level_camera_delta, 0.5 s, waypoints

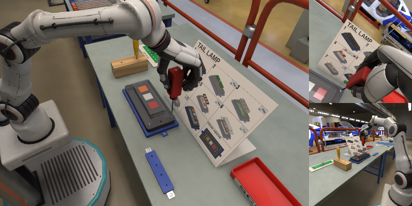R 73 453 544, -2 100 0, 91 1 42, 36, tips 22 36 176, 30 93 178, 6 94 178, -18 86 173, -39 89 155. Base. Camera 1533, 0 72 70, 100 0 0

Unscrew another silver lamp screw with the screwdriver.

R501521497500500500485t504537488i499476492m500487495 B500500500
